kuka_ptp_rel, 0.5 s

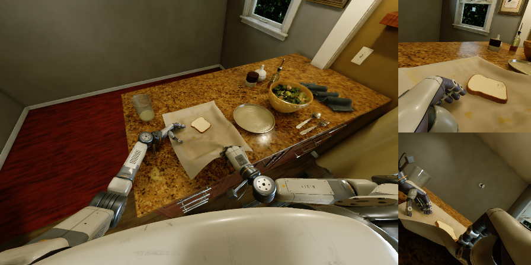R joints 13 66 -75 135 -54 -56 100, 390 -169 1044, 59 17 -79, 76 22 61, 0, tips 15 42 125, 22 51 126, 4 48 126, -13 47 121, -28 49 109. L joints 25 10 -23 61 84 -42 -23, 614 15 943, -7 -78 -63, -95 25 -20, 86, tips 16 4 124, 21 -97 125, 4 -97 125, -12 -98 122, -28 -99 105. Torso joints 893. Base. Head -9 53. Camera 121 -12 1596, 59 -9 -80, -16 -99 0

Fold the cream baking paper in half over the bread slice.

R: PTP_REL {A1 4.71, A2 0.31, A3 2.88, A4 3.84, A5 10.18, A6 -0.08, A7 -6.50}
R: GRIP(0.1)
L: GRIP(86.8)
L: SET_thumb({thumb_x 1.4, thumb_y 0.1, thumb_z -0.3})
